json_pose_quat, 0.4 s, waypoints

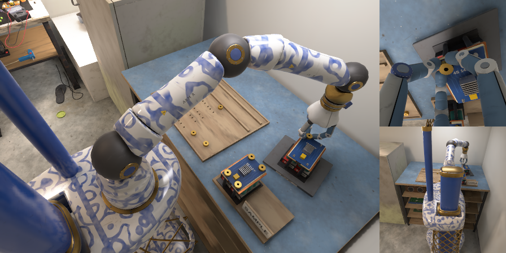R 626 -197 957, 0 1 -100, -69 -72 -1, 13, tips 0 -11 145, 19 2 145, -13 4 145. Base. Camera 16 -317 1597, 38 48 -79, 79 -61 2
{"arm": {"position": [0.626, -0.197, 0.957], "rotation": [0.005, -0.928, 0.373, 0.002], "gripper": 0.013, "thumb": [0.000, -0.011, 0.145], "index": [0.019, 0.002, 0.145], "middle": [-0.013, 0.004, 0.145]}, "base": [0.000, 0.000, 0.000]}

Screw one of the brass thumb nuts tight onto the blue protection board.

{"arm": {"position": [0.621, -0.198, 0.957], "rotation": [0.003, -0.927, 0.374, 0.005], "gripper": 0.016, "thumb": [0.000, -0.012, 0.145], "index": [0.020, 0.003, 0.145], "middle": [-0.014, 0.006, 0.145]}, "base": [0.000, 0.000, -0.001]}
